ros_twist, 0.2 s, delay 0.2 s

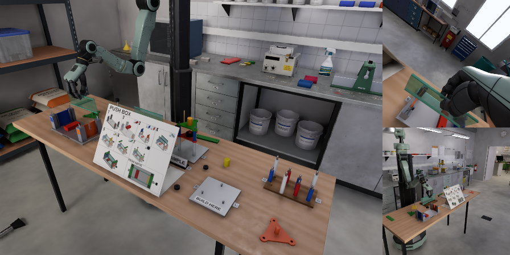R 511 351 236, -2 1 -100, 74 67 -1, 1, tips 19 47 148, 31 67 150, 8 67 150, -13 52 67. Base. Camera 260 1666 734, -24 -84 -49, -96 26 2

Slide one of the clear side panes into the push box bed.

twist: {linear: {x: 0.169, y: 0.010, z: -0.092}, angular: {x: 0.00, y: 0.00, z: 0.00}}
gripper: {position: 0.000}
thumb: {thumb_x: 0.000, thumb_y: 0.000, thumb_z: 0.000}
index: {index_x: 0.000, index_y: 0.000, index_z: 0.000}
middle: {middle_x: 0.000, middle_y: 0.000, middle_z: 0.000}
ring: {ring_x: 0.000, ring_y: 0.000, ring_z: 0.000}
cmd_vel: {linear: {x: 0.000, y: 0.000}, angular: {z: 0.00}}
